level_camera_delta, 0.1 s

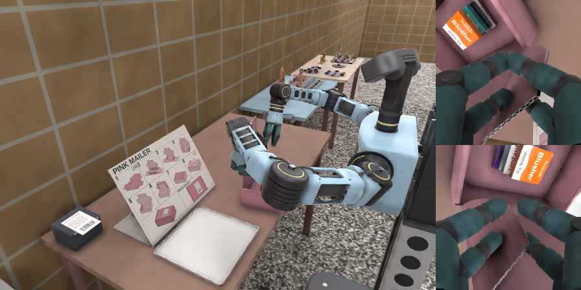R 211 598 1177, -20 92 -34, 3 -34 -94, 8, tips 19 -8 130, 19 15 129, -19 17 131, -19 -14 133. L 96 601 964, 17 92 36, -80 34 -49, 0, tips 19 5 130, 19 -5 131, -19 -3 129, -19 13 132. Base. Camera 789, -1 46 89, 100 2 0

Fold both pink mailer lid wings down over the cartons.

R498502496498496501492t500515492i500478489m500475487r500535481 L499500504500476500500t499480488i500531478m500526482r500463477
